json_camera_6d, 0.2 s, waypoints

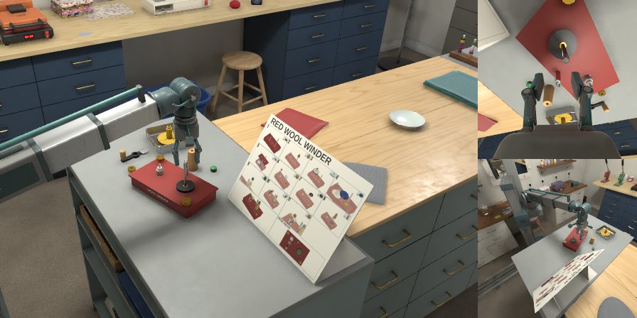R -160 1 1533, -3 83 56, -97 11 -22, 50. Base. Camera 986, 4 -83 -56
{"arm": {"position": [-0.160, 0.001, 1.533], "rotation": [0.245, 0.547, -0.801, -0.969, 0.111, -0.220], "gripper": 0.050}, "base": [0.000, 0.000, 0.000]}

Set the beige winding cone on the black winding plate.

{"arm": {"position": [-0.157, -0.038, 1.583], "rotation": [0.433, 0.514, -0.741, -0.901, 0.218, -0.375], "gripper": 0.050}, "base": [0.000, 0.000, 0.000]}
